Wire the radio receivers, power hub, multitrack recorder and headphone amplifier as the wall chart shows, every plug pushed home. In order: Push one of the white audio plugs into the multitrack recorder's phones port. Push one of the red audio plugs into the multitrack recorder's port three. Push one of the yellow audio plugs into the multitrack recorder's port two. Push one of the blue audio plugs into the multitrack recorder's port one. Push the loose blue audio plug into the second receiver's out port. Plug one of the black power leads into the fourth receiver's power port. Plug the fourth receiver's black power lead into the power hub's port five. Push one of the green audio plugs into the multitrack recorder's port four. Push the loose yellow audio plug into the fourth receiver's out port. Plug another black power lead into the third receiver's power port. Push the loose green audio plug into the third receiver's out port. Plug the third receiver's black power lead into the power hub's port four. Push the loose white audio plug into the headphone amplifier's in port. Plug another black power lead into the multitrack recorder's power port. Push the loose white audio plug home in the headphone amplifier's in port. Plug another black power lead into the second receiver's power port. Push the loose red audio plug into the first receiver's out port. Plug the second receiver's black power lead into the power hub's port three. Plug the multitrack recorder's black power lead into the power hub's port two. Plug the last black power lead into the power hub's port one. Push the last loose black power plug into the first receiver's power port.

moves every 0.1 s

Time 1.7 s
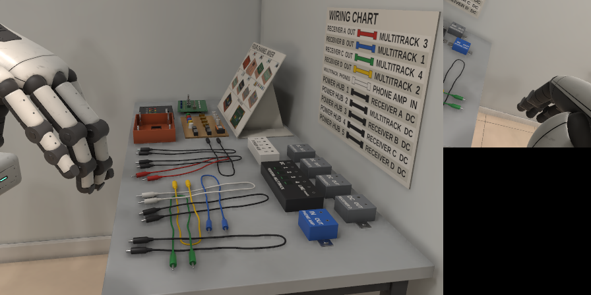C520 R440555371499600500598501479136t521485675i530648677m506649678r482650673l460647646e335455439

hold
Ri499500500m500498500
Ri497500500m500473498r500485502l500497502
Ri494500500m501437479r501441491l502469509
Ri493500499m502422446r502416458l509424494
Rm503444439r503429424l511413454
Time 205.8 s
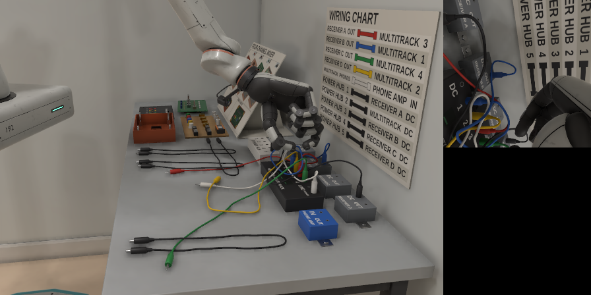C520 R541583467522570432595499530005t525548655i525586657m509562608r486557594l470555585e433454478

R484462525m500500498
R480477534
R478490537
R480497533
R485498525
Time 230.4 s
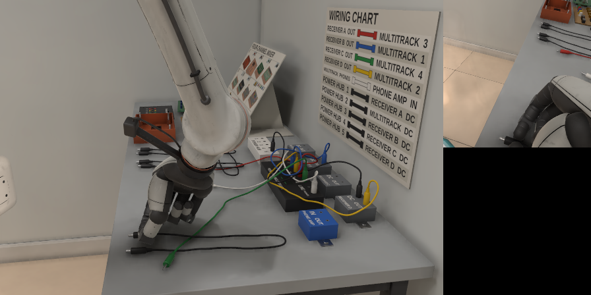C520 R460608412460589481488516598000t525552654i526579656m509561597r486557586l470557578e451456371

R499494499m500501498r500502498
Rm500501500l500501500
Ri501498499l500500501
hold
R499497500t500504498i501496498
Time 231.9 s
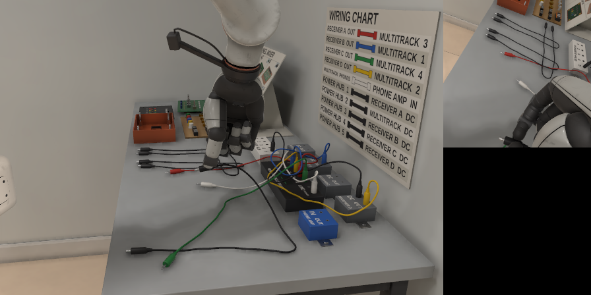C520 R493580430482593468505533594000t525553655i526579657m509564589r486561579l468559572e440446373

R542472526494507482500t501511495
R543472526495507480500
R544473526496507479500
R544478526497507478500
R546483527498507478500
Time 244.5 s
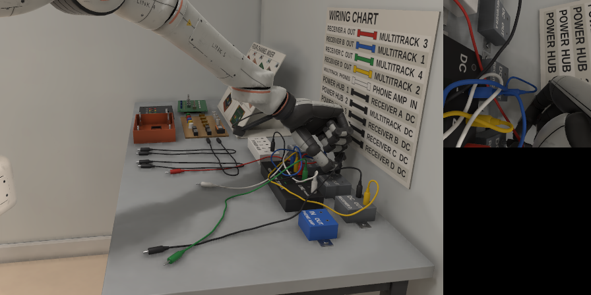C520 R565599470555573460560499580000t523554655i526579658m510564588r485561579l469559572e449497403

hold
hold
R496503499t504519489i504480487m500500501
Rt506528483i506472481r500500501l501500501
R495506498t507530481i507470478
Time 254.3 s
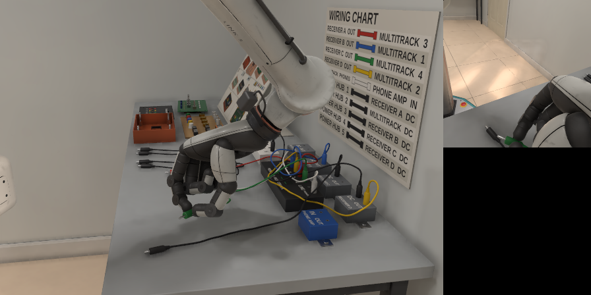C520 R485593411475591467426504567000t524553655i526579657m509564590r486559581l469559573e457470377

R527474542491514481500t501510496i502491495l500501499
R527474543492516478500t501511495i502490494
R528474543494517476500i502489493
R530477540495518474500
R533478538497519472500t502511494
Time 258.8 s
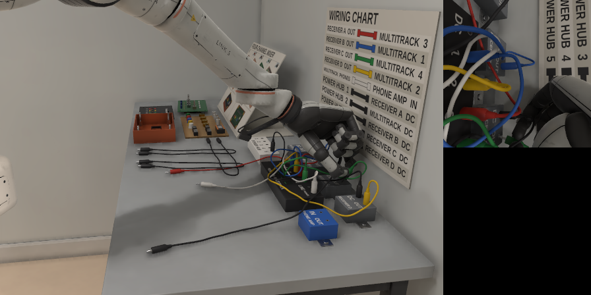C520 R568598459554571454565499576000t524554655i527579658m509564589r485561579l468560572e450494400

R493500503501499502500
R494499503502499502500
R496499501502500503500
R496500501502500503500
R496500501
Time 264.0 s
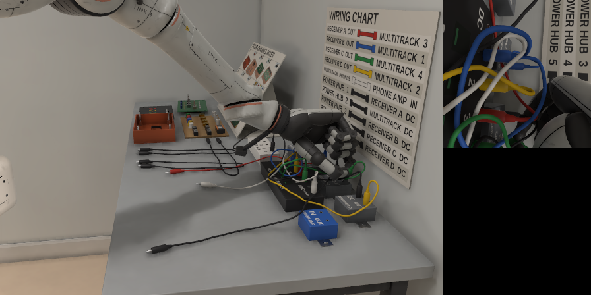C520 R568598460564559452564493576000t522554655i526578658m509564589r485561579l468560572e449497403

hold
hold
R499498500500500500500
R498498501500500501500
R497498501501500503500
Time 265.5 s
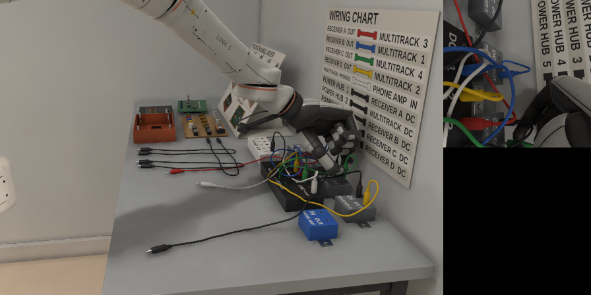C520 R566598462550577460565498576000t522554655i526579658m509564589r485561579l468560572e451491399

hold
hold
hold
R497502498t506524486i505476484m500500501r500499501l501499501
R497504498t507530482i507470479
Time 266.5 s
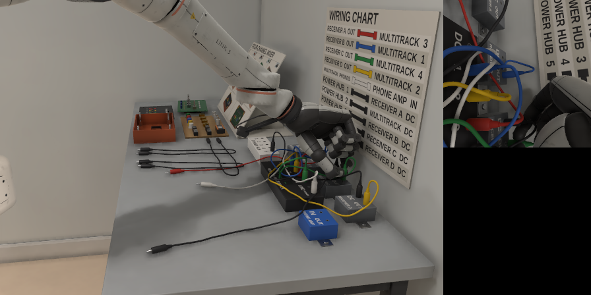C520 R566600462550577460565497576000t521555655i526580659m509564589r486561579l469560572e451493400

R496513497
R496513497
R496513496
hold
R496512496
R497508497
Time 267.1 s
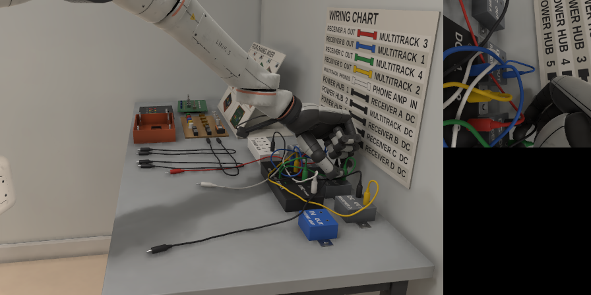C520 R566600462550577461565496576000t520555654i526580659m509564589r486561579l469560572e451493400

R498503498
R499500499
R499498499
hold
hold
hold
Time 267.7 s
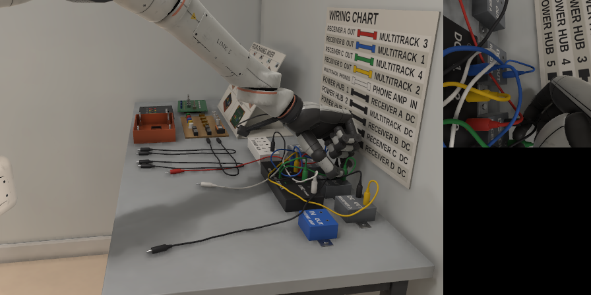C520 R566600462550577460565498576000t521555655i526579659m509564589r486561579l469560572e451493400

R498498499
Rt507522487i505476483m500499504r500499502l501499502
Rt505507495i502492492m500499508r500499506l501498505
Rt503495499i499504497m500498514r500497511l502496509
R498499499t503493500i499506498m500499512r500498507l501497509
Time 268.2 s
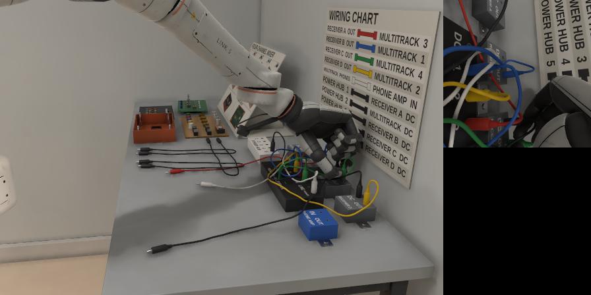C520 R566600462550577460565498576000t524553654i526581656m509561599r486559588l470556579e451492400

Ri499506499m500500509r500499504
Rt501495501m499501506r500500503
Rt501497500i500501500m499501505l500500502
Ri500499500m499501504r500500503
R499497499r500499502
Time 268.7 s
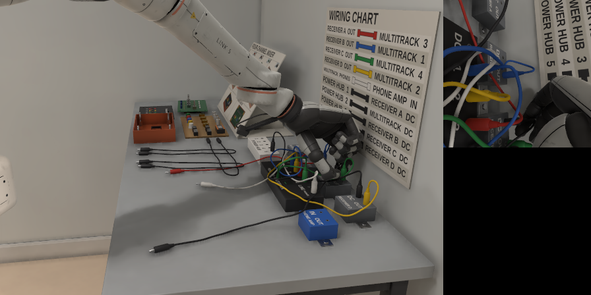C520 R566600462549577460565498576006t525546654i525586656m508562608r486558592l469555584e451492400

R499495498i500499500m500501501
R499495498t500500501i500499500m500501500r500499501
R500496499t500502500
Rm500500498
R499498499t499502500
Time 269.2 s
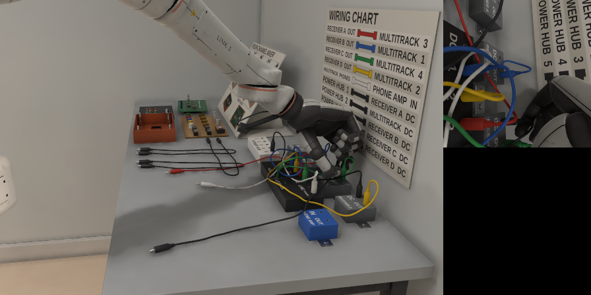C520 R566599462549577460565498576005t525548654i525586656m509562607r486557594l469555585e451491399

Rm500500498
Rt499502500i500498500m500500499
Rt500504500i500495500
Rt500504500
Rt500504500i500495500
Rt500503500i501495500
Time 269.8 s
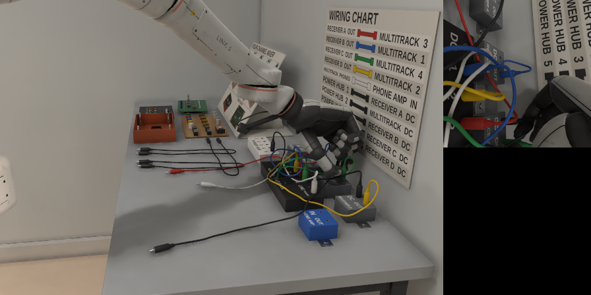C520 R566599462549577460565498576000t524552655i526581657m509562605r486557594l469555585e451491399

Rt500503500i501495500
Rt501503498i501495498
Rt502512494i502488493m500500496r500500496l501501497
Rt502518490i503482489l501501496
Rt502515493i503485492m500500495r500500496
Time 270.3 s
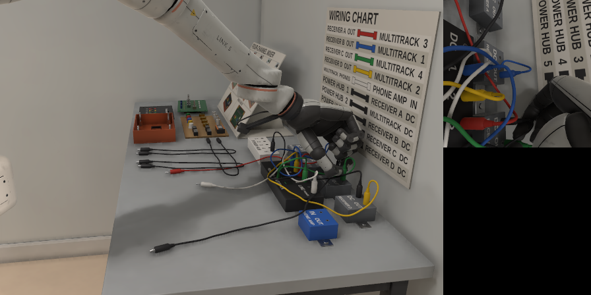C520 R566598462550577460565498576000t525553655i527579657m509562602r486557591l470556582e451491399

Rm500500495r500500496l501501496
Rt502518491i500482489r500500496
Rt502521489i501479487m500500496r500501496l501501497
Rm500500496r500501496l500501497
Rt503517491i504483489m500500496r500501496l500501497
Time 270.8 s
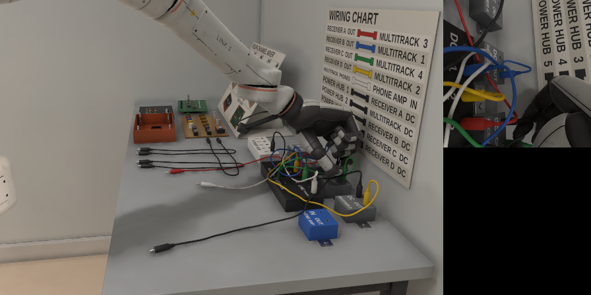C520 R566599462550577460565498576000t523554655i526579658m509562596r486558585l470558577e451491399

Ri503482489m500500496r500501496l500501497
Rt503519489i502479487m500500496r499501496l500501497
Rt503524486i501475484m500501496r499501497
R498500499t504521489i503478486r499502498l500501498
R498502498t503517491i502481489m500502498r500502498l500501498
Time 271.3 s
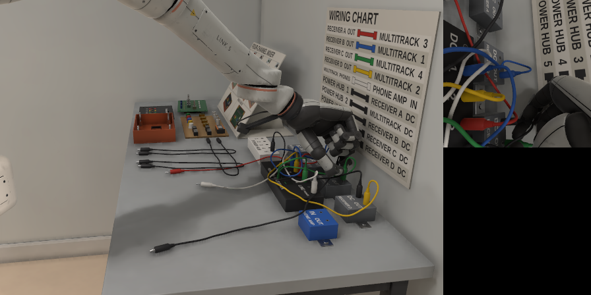C520 R566599462550577460565498576000t523554655i527580659m509563589r486559580l469559573e451491399

R497504498t504518490i503480487r500502499
R497507497t504521488i503477485r500502499
R496510497t504523487i501475483
R497510496t506526485i505472481l500500501
R497511496t507529482i507470478
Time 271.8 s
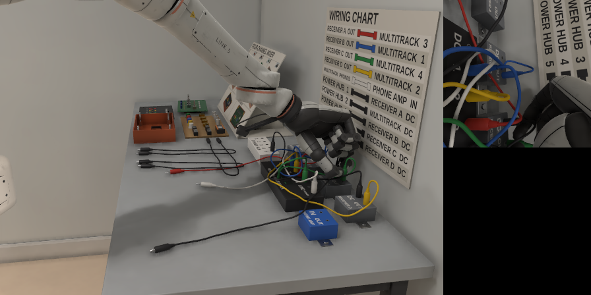C520 R566600462550577460565497576000t521555655i526580659m509564588r486561579l469560571e451492400

R496512497t508530481i507468477
R496511497
hold
hold
R497509496
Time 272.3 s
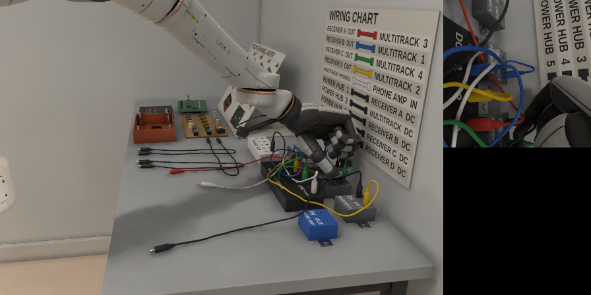C520 R566600462550577461565497576000t521555654i525580659m509564588r486562579l468560572e451493400

R498505497
R499500498
R500497499
R500495499
hold
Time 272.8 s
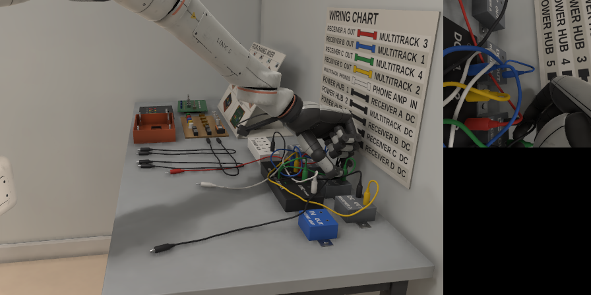C520 R566600462549577460565498576000t522555655i526580659m509564588r486562579l468560572e451492400

Rt507527484i507471479
hold
Rt506523487i506475483m500501498r499501498l501500499
Rt505519490i505479486m500501497l500501498
Rt505515492i504483489m500501498
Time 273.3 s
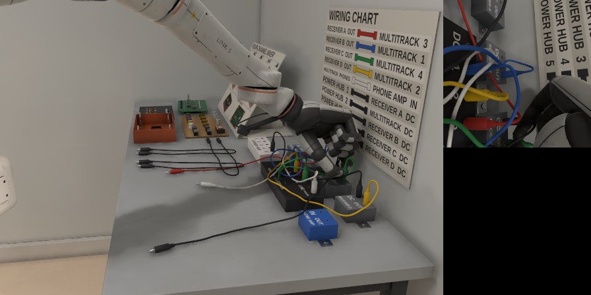C520 R566600462550577460565498576000t522554655i526580659m509565586r485562577l468561571e451492400

Rm500499501l501500500
R498499500r500500501l501499501
Rt502513493i498485490m500499503r500499502l501499502
Rt500506496i495492493m500499508r500499505l502496504
Rt500497499i495501497m500499511r500496511l502495510
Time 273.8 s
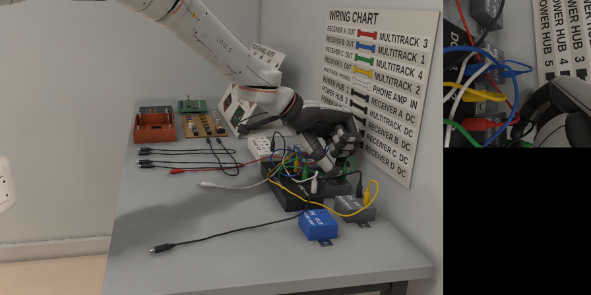C520 R566599462550577460565498576000t523553655i528579658m509563592r485561581l469558574e451492400

Rt501494500i496506498m500498514r500497508l501498508
Ri498507499m500499511r500497510l501499505
Rt501496501r500499506l501500502
Rt500499500i499502500m500500504r500499504l501500502
Rr500500502l500500503
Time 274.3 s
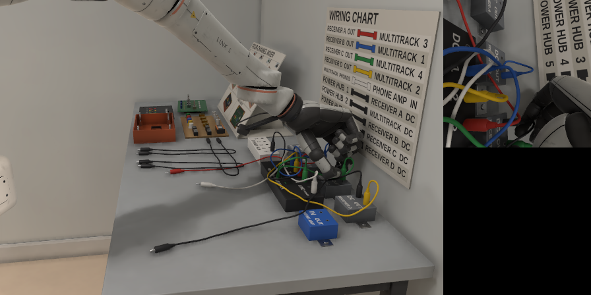C520 R566599462549577460565498576004t525548655i526586656m509562605r486557593l470556582e451492400

R499497498
R499494498
R499493498l501500501
R499494499m500500499
R499496499
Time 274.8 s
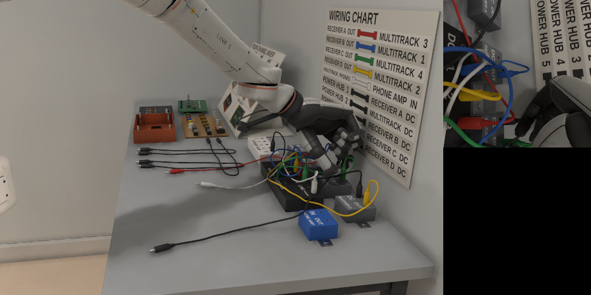C520 R566598462549577460565498576004t524548654i526586656m509562606r486557594l470556584e451491399

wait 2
Rt500503500i500498500
Rt500505500i500496500
Ri500496500
Rt500503500i500496500
Rt500503500i500495500
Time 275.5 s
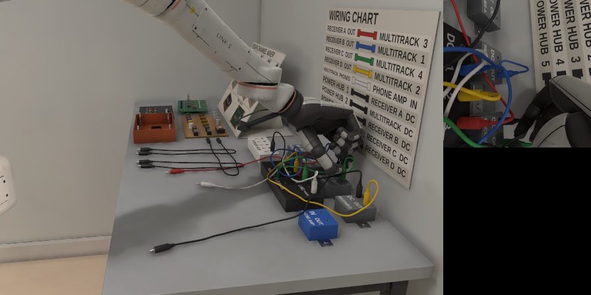C520 R566597462549577460565498576000t524553655i526582656m509561606r486557594l470556584e450490399

hold
Rt501502498i501497498
Rt502510494i502490494m500500496r500501496l500500497
Rt502516491i503485490m500499495r500500496l501500496
Rt502514492i503486492r500500496l501501496
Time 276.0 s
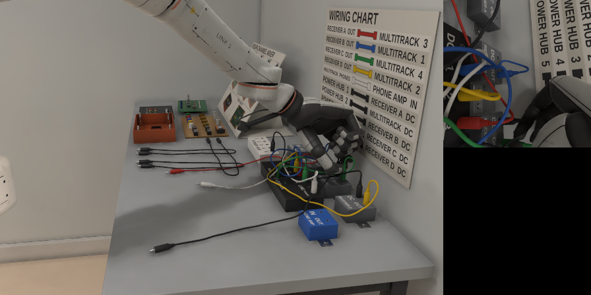C520 R566597462549577460565498576000t525553654i526580656m509561603r486557592l470556583e451490399

Rt502514493i503487493m500500495r500500496l501501496
Rm500500495r500500496
Rr500501496l501501497
Rm500500496r500501496l500501497
Rm500500496r500501496l500501497
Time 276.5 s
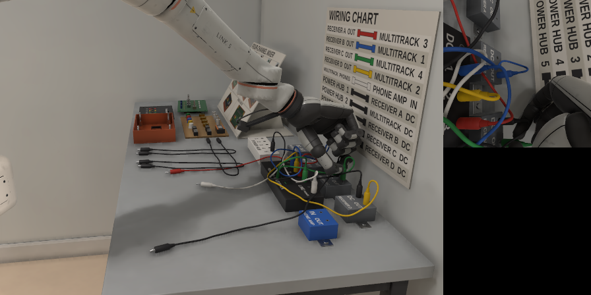C520 R566597462550577460565498576000t525554654i527580656m509561596r486558585l470558576e450490399

hold
Rm500501496r500501497l500501497
hold
R498501499m500502498r499502498l500501498
R497503498t502516491i502484491m500502498r499502498
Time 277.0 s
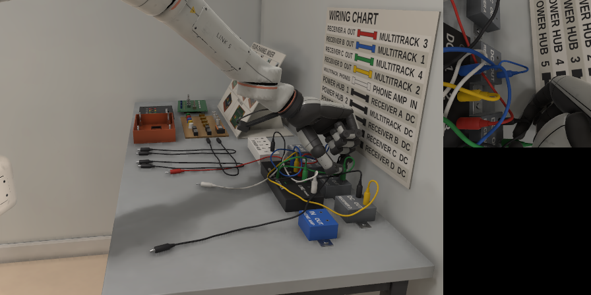C520 R566597462550577460565498576000t525554654i527580656m509562590r486559581l469559573e450490399

R497505498t503520490i503481489
R498506498t503522488i503478487r500502499
R498507497t505525486i506476485
R497509496t505528483i506473482
R497510497t506529483i506472481
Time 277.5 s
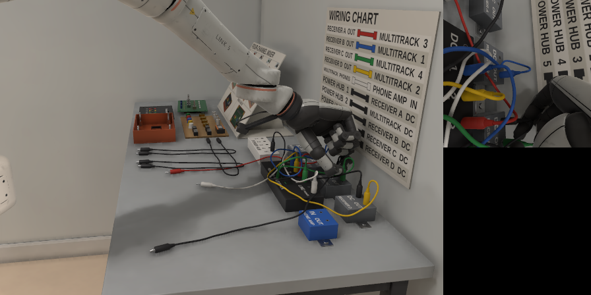C520 R566598462550577460565497576000t523555654i526581657m509564589r486561580l469559572e451491399

R497510498
R497510497i507471480
hold
hold
R498505498
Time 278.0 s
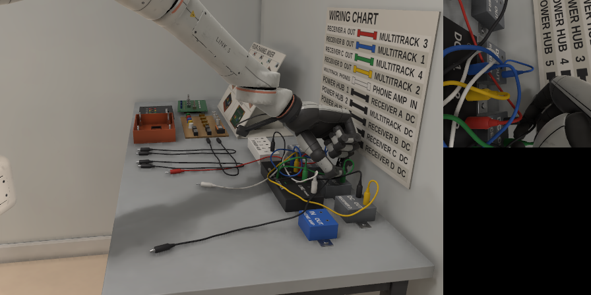C520 R566600462550577460565497576000t522555654i526581657m509564589r486561580l469559572e451492399

R499501498
R499497499
R500495500
R500493500t506527484i506472481
R500492500t505523487i505475484m500501498r499501498l500501499
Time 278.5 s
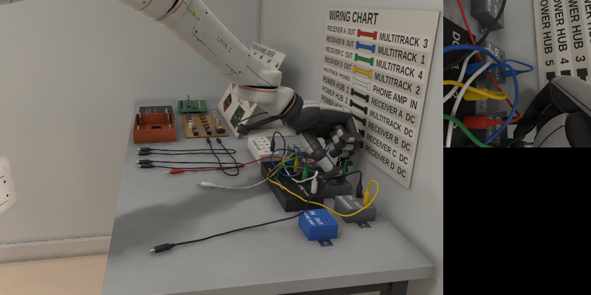C520 R566599461549577460565498576000t523555655i526580658m509564589r486561580l469559572e451491399

Rt504520489i505479487m500501497r499501497l500501498
Rt503516491i503482489
Rt503519490i504480488m500501500r500500499
Rt504522487i505477485m500500502r500500501l501499501
Rt504525485i505475483
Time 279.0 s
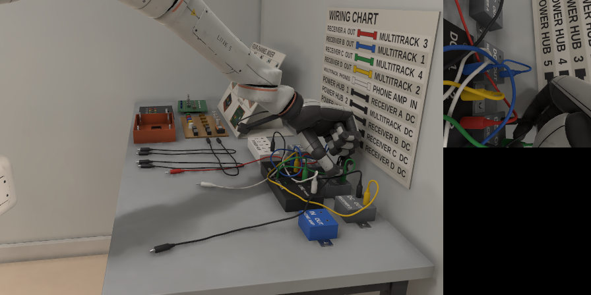C520 R566598462549577460565498576000t524554655i526580658m509565587r485562578l468560571e451491399

R498497500t505530481i507471479m500499502
R497504499t505531480i506470478l501500501
R496510497
R496511497
R496510497t506530481
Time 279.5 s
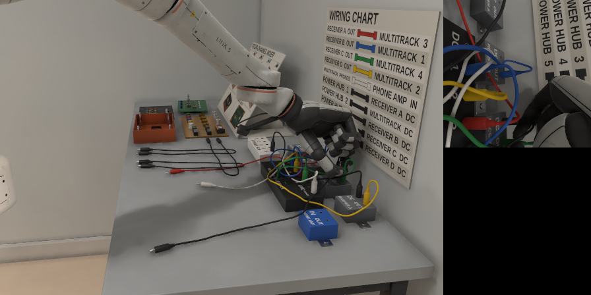C520 R566599462550577460565497576000t522555655i526580658m509564589r485562579l469560572e451492399

R497506498500500501500t505522486i505477484m500499504r500499502l501499502
R498504498t503507495i501492493m500497510r500497508l502497507
R498503498t502495499i500504498m500499509r501495510l501497511
R498502498t502494500i499506499m500499506r500497511l501498506
R497498498t502493501i499506500m500500503
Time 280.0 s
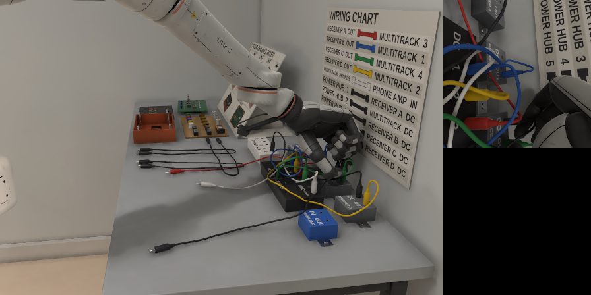C520 R566600462550577460565497576001t524550654i525584656m509562599r486557591l470556581e451492399

R497491498m499500504r500500503l500500503
R497478499t500499500i500501500m499500505r500500502l500500502
R497466499i500499500l500500503
R496455498m500500503l501499502
R494451495m500500503
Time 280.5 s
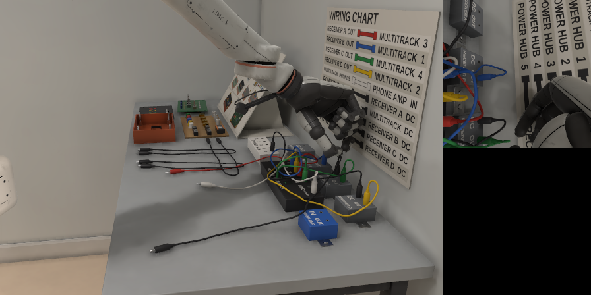C520 R565583461550577461564497576004t525548654i525586657m509561604r486557594l470556584e449481398

R485457483
R475471468m500501501
R468485458
R465494455
R465500456
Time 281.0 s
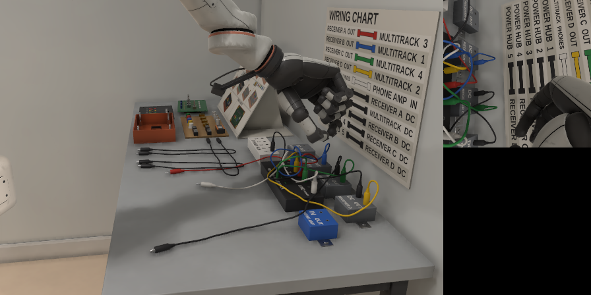C520 R550572444551577462564496577004t524548654i525586657m509562605r486557594l470555585e440456388

R468501459
R474502465
R480502473
R487501482
R492501489
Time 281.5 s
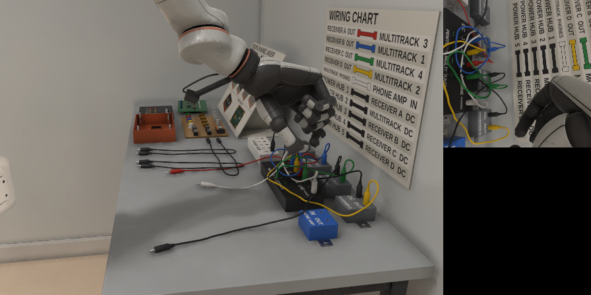C520 R540572430550577461564497577004t524548654i525586657m509562605r486557594l470555585e434445380

R496501495
R498500498
hold
hold
hold
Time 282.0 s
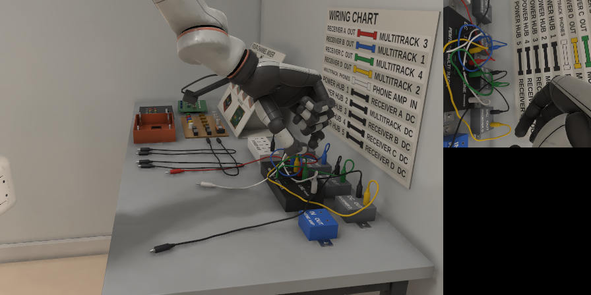C520 R539573429550577460565498576004t524548654i525586657m509562605r486557594l470555585e434445380

B498504500
B495511500
B492520500
B489527500
B485534500
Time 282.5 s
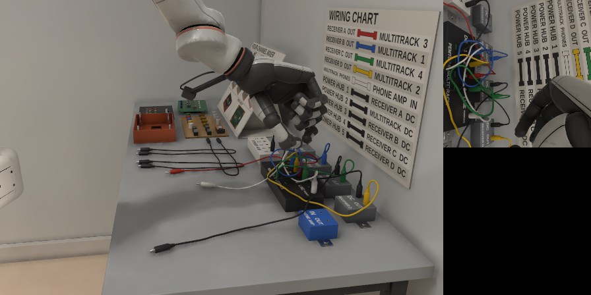C520 R537573439549577460565498576004t524548654i525586657m509562605r486557594l470555585e432445389

B482541500
B480547500
B478552500
B476557500
B475559500
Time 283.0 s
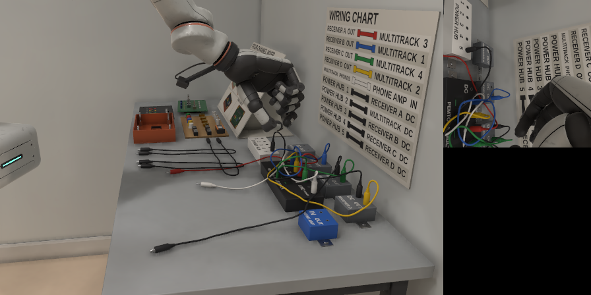C520 R532573469549577460565498576004t524548654i525586657m509562605r486557594l470555585e427445417

B474562501
B473564501
B472565500
B473563500
R499498498 B474562500
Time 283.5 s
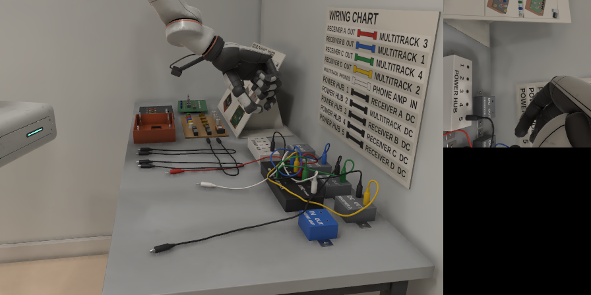C520 R525573503550577460565498576004t524548654i525586657m509562605r486557594l470555585e420445454

B475560500
B476556500
B478551500
B480546500
B483540500
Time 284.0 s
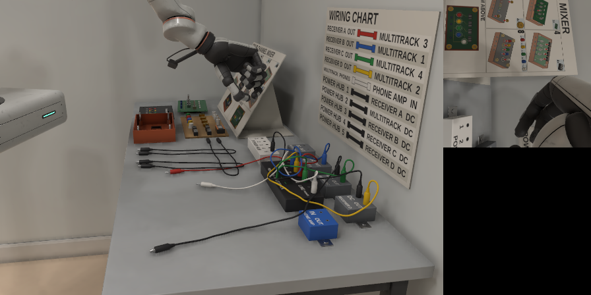C520 R518573537550577460565498576004t524548654i525586657m509562605r486557594l470555585e414445485

B486532500
B489525500
B493518500
B496510500
hold
